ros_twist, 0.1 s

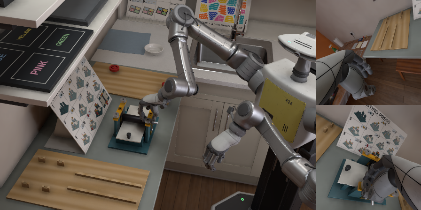R 574 -322 141, 0 0 -100, 44 -90 0, 20, tips 15 31 134, 26 66 135, 7 68 136, -11 46 61. L 526 57 183, 0 -1 -100, -100 2 0, 30, tips 15 -28 134, 25 -74 135, 7 -73 135, -11 -74 131. Base. Camera 1345 787 1235, -48 -64 -60, -83 56 6

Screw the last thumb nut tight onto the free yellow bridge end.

right_twist: {linear: {x: 0.006, y: 0.003, z: -0.002}, angular: {x: 0.01, y: 0.01, z: -0.88}}
right_gripper: {position: 0.005}
right_thumb: {thumb_x: 0.000, thumb_y: 0.000, thumb_z: 0.000}
right_index: {index_x: 0.000, index_y: 0.000, index_z: 0.000}
right_middle: {middle_x: 0.000, middle_y: 0.000, middle_z: 0.000}
right_ring: {ring_x: 0.000, ring_y: 0.000, ring_z: 0.000}
left_twist: {linear: {x: 0.006, y: 0.006, z: -0.003}, angular: {x: 0.00, y: 0.00, z: 0.00}}
left_gripper: {position: 0.029}
left_thumb: {thumb_x: 0.000, thumb_y: 0.000, thumb_z: 0.000}
left_index: {index_x: 0.000, index_y: 0.000, index_z: 0.000}
left_middle: {middle_x: 0.000, middle_y: 0.000, middle_z: 0.000}
left_ring: {ring_x: 0.000, ring_y: 0.000, ring_z: 0.000}
cmd_vel: {linear: {x: 0.000, y: 0.000}, angular: {z: 0.00}}
